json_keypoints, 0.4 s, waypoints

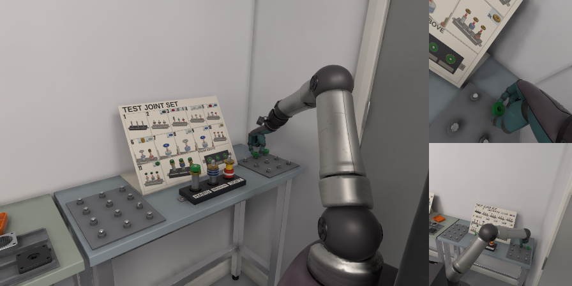R 540 -418 18, -1 1 -100, 98 -19 -1, 14, tips 15 25 124, 16 66 125, 7 44 71, -10 40 63, -21 39 56. Base. Camera -28 547 428, 60 -73 -32, -76 -64 3
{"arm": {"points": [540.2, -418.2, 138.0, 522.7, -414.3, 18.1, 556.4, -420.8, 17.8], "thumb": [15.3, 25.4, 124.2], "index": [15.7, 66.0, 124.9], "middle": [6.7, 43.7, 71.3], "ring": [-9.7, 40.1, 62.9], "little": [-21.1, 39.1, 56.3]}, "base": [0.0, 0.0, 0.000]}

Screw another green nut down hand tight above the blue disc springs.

{"arm": {"points": [538.5, -411.9, 191.8, 528.5, -409.8, 71.8, 548.1, -413.6, 71.8], "thumb": [16.2, 37.2, 121.5], "index": [17.2, 53.6, 121.5], "middle": [6.7, 43.8, 67.3], "ring": [-9.6, 40.1, 58.9], "little": [-20.8, 39.4, 53.5]}, "base": [-0.2, 0.1, 0.001]}
